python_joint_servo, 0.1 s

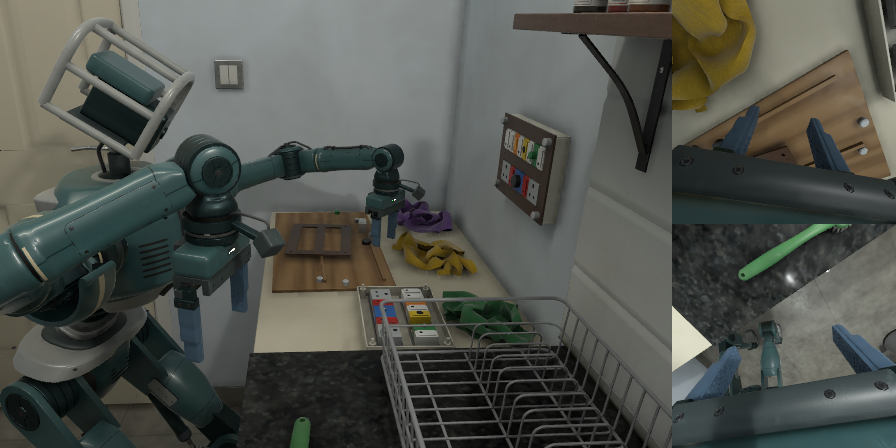R joints 130 61 -98 105 -63 111 -133, 382 -298 249, 0 0 -100, 0 -100 0, 110. L joints 92 71 -81 91 91 -101 -3, 453 436 91, 0 0 -100, -39 -92 0, 58. Torso joints 261. Base. Camera 684 -830 617, -25 90 -36, 96 28 2
right.servo_j([2.273, 1.062, -1.716, 1.825, -1.107, 1.932, -2.317])
right.gripper.move(0.110)
left.servo_j([1.609, 1.241, -1.421, 1.580, 1.585, -1.757, -0.055])
left.gripper.move(0.058)
torso.move(0.261)
base.move(0.000, 0.000, 0.000)

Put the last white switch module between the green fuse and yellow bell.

left.servo_j([1.593, 1.372, -1.399, 1.546, 1.567, -1.769, -0.048])
